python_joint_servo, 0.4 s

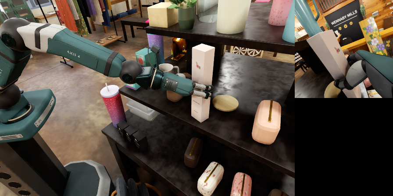R joints 14 41 78 -9 74, 846 -152 142, 81 40 -43, 44 -90 0, 46, tips 15 16 124, 21 76 125, 4 77 125. Torso joints 602. Camera 687 -625 474, -4 80 -60, 99 -5 -13
arm.servo_j([0.237, 0.711, 1.367, -0.158, 1.297])
arm.gripper.move(0.046)
arm.move_thumb(0.015, 0.016, 0.124)
arm.move_index(0.021, 0.076, 0.125)
arm.move_middle(0.004, 0.077, 0.125)
torso.move(0.602)

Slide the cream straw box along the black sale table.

arm.servo_j([0.246, 0.722, 1.308, -0.111, 1.297])
arm.gripper.move(0.029)
arm.move_thumb(0.016, 0.032, 0.121)
arm.move_index(0.021, 0.064, 0.123)
arm.move_middle(0.004, 0.069, 0.123)
